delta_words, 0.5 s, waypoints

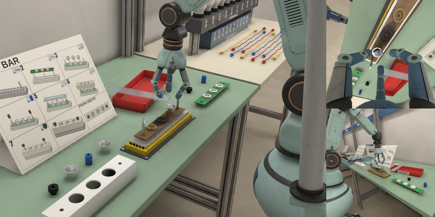R 46 519 1155, -1 100 0, -87 -1 50, 47, tips 0 -32 146, 27 16 146, -27 16 146. Base. Camera 647, 2 45 89, 100 -5 0

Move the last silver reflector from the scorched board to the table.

R right 10 down 18 away 11 tipaway 0 open 1t500500500i500500500m500500500 B500500500
